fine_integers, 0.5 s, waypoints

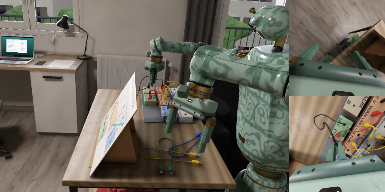R 521 -420 150, 8 -7 -99, -77 -63 -1, 9. L 503 344 237, 20 15 -97, 57 -82 -1, 110. Base. Camera 662 932 582, -7 -93 -36, -100 5 6
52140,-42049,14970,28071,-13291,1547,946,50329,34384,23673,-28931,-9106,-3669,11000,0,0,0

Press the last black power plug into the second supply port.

51216,-55090,14087,27420,-8889,7910,13,50319,34364,23685,-28926,-9105,-3673,11000,4,-8,0
